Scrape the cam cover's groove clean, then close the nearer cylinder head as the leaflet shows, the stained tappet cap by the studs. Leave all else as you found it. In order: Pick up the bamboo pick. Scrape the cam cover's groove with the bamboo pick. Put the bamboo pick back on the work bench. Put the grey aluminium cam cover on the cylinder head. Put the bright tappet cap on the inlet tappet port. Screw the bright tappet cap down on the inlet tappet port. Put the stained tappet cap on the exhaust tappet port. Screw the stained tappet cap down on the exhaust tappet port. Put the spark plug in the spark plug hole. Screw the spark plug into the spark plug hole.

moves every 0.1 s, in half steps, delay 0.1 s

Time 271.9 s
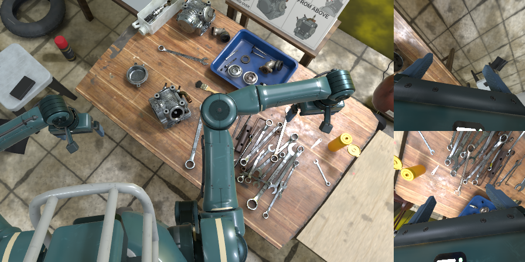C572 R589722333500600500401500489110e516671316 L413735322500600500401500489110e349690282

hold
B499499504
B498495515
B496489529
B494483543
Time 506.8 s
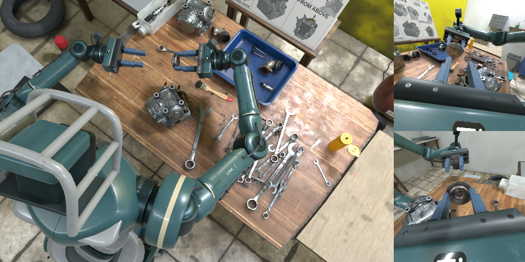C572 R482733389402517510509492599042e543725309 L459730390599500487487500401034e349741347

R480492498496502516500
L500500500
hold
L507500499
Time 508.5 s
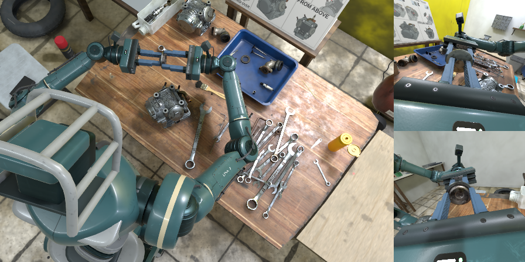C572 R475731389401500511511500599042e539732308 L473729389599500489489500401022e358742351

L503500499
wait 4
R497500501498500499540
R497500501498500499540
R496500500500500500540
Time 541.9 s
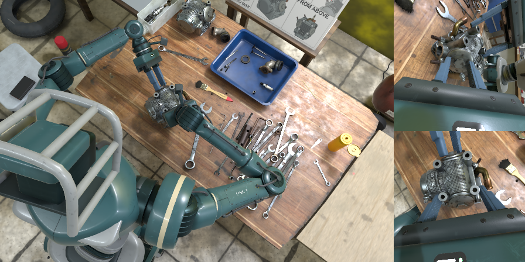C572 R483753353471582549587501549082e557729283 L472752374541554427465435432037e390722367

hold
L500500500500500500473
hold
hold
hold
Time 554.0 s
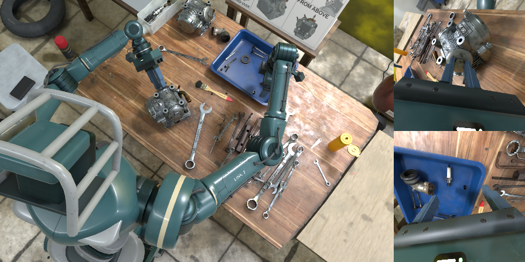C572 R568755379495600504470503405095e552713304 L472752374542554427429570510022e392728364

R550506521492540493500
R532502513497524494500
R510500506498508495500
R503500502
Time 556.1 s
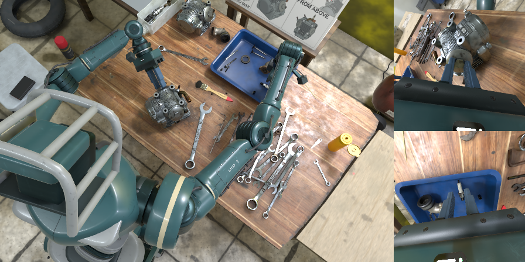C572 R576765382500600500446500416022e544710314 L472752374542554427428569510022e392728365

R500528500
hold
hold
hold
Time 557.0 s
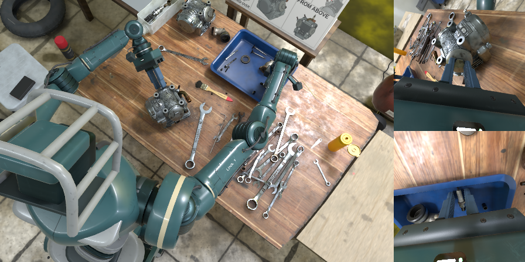C572 R576773382500600500445500416022e542712315 L472752374542554427428569510022e392728365

R500510500
R500510500
R500500500 L500500500500500500500
hold
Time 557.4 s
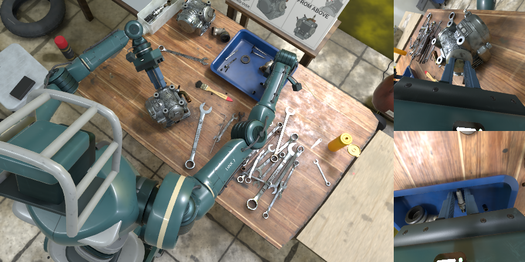C572 R576774382500600500446500416022e542712316 L472752374542554427428569510022e392728364

hold
hold
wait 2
R500500500500500500478
hold
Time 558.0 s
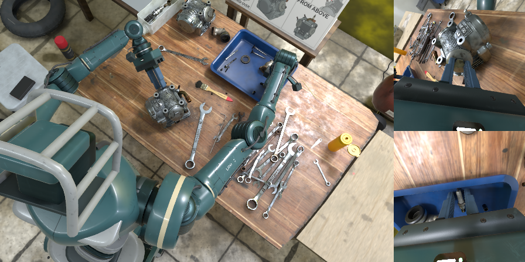C572 R576774382500600500445500416022e542713315 L472752374542554427428569510022e392728364

hold
hold
hold
hold
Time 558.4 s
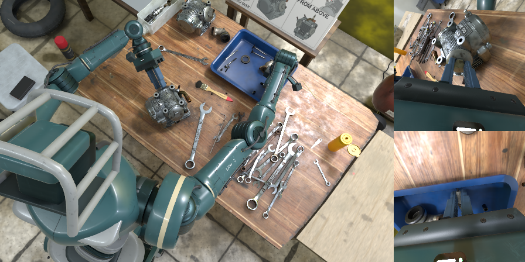C572 R576774382500600500446500416008e542713315 L472752374542554427428569510022e392728364

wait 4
R500454500
R496412500500498500500
R474404497505490503500
R449426492512478507500
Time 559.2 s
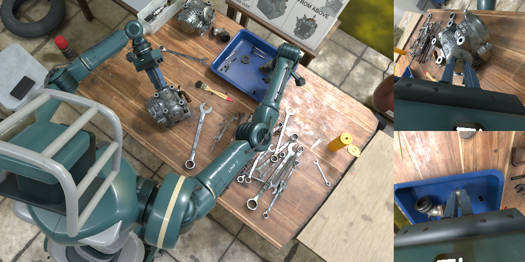C572 R575762382500600501447501415008e544710314 L472752374542554427428569510022e392728364

R424454489520466509500
R401480488524454511500
R388496487526448510500
R386498486532448509500e521542438
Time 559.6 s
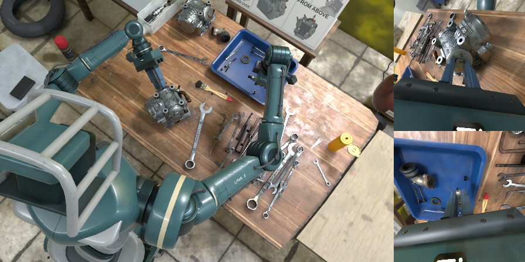C572 R558754380493599515472513405008e553717301 L472752374542554427428569510022e392728364

R386498486534450505500e517536441
R386498486535450503500
R383498487536450502500
R386496486537452500500
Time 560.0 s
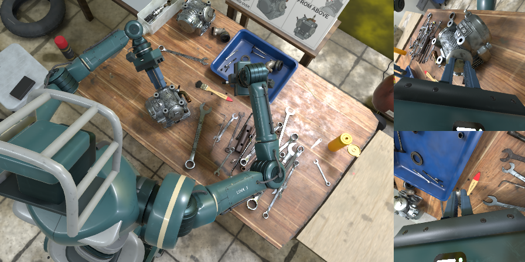C572 R534753377481592535506536407008e556725289 L472752374542554427428569510022e392728364

R386498486540452495500
R390504487541454493500
R417528488530468496500
R450556490514484499500
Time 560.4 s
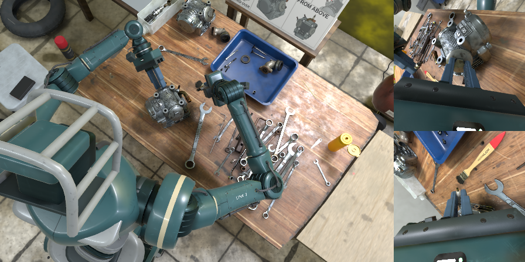C572 R511753374470581551536559428008e556731282 L472752374542554427428569510022e392728364

R473566492
R483560493
R486552492
R488546493
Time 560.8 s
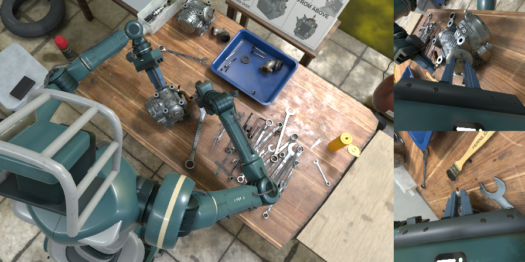C572 R505766373469579553539561432008e554737277 L472752374542554427428569510022e392728364

R491530495
R497512498
hold
R500500500
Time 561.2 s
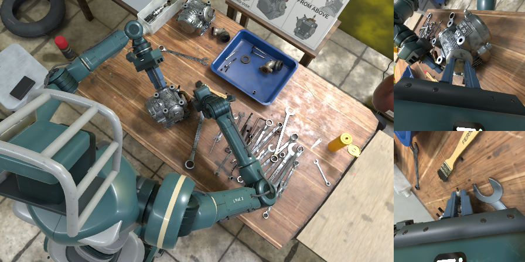C572 R504772372469579553539561431008e552739276 L472752374542554427428569510022e392728364

hold
R497496498
R491492495
R489492496
R489496496
R493500496
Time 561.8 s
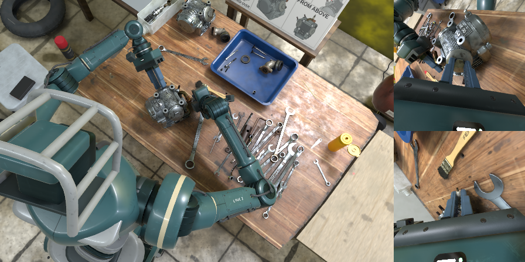C572 R502771371469579553539561431008e552740276 L472752374542554427428569509022e392728364

hold
hold
R497500498
R495500497
hold
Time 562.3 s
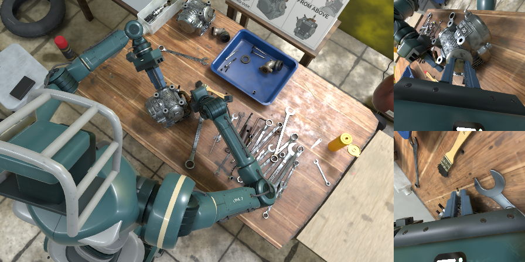C572 R501770371469579553539561431008e552740276 L472752374542554427428569510022e392728364

R495500497
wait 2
R495500497486498492500
R496502495474498485500
R495502497469498482500
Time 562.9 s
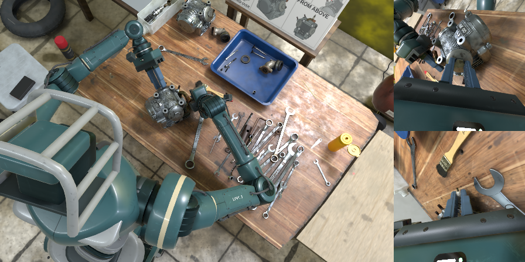C572 R501771370472584547541555427008e552740278 L472752374542554427428569510021e392728365

R495502497467500481500
R497502498467500481500
R497502498467498481500
R497500498469500482500
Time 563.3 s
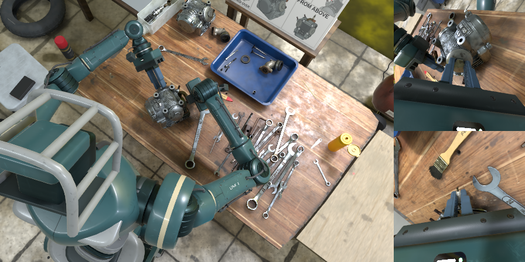C572 R501771370485595526547530417008e548736292 L472752374542554427428569510021e392728365

R497500498470500483500
R502500501481500489500
R506500506
hold
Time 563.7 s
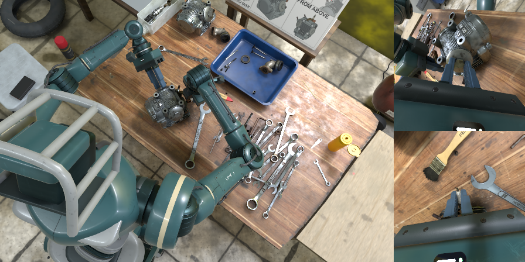C572 R502771370494600508549510414008e543733303 L472752374542554427428569509021e392728364

hold
R505500503501500498500
hold
R506500501501500498510
R505496496501500498506
R501496489
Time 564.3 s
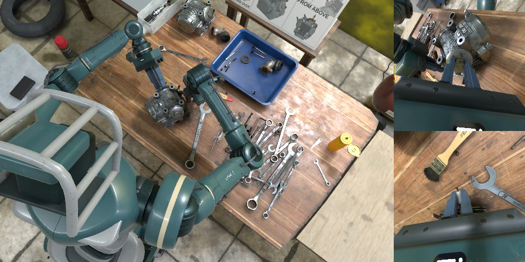C572 R502771370494600508550510414012e543733303 L472752374542554427428569509021e392728364

R498512492
R498528499
R493524508
R490506513
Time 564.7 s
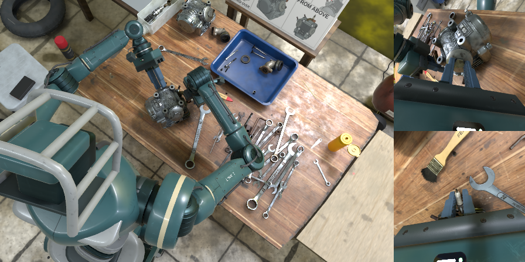C572 R502773369495599509550510414015e543734302 L472752374542554427428569510021e392728365

R493482512
R500468504
R504474493502500501500
R508492486
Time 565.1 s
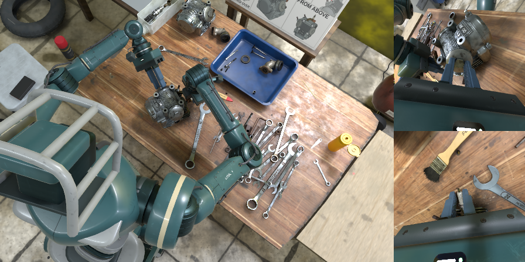C572 R501771370495600508550509414015e542733304 L472752374542554427428569509021e392728365

R507518488
R501530498
R495526509
R492508514
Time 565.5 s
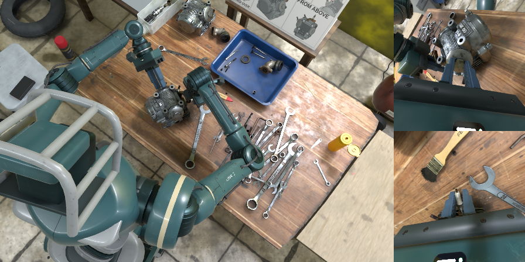C572 R502773369494599509550511414015e543734302 L472752374542554427428569510021e392728365

R494482510
R499468502
R504472493
R506492485
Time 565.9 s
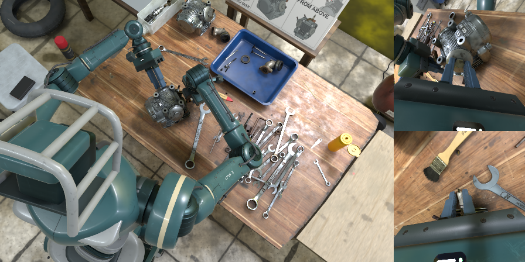C572 R501771370495600508550510414015e542733304 L472752374542554427428569509021e392728365

R506516490
R501530498
R495524509
R490508513
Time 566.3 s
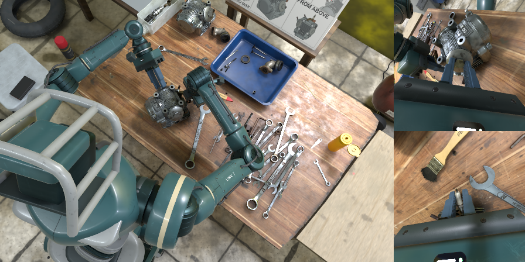C572 R502773369494599509550511414015e543734302 L472752374542554427428569510021e392728365

R494484510
R498468503
R504474493
R508492486
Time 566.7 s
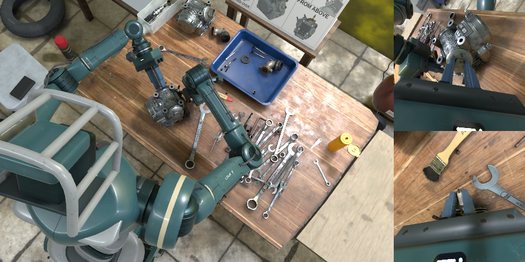C572 R501771370495600508550510414015e542733304 L472752374542554427428568509021e392728365

R506516490
R500530500
R495524509
R490506513
